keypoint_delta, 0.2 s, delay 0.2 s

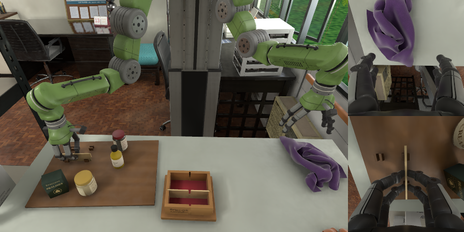R -394 601 552, 0 100 0, 1 0 -100, 0, tips 18 -7 146, 18 8 146, -18 7 146, -18 -7 146. L 454 514 587, 0 100 0, -100 0 6, 126, tips 18 74 147, 18 -74 147, -18 -74 147, -18 74 147. Base. Camera 645, -1 61 79, 100 2 0

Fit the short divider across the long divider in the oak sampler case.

R502439499497501500501501500t500512494i500481490m500482491r500519491 L500500500 B500500500
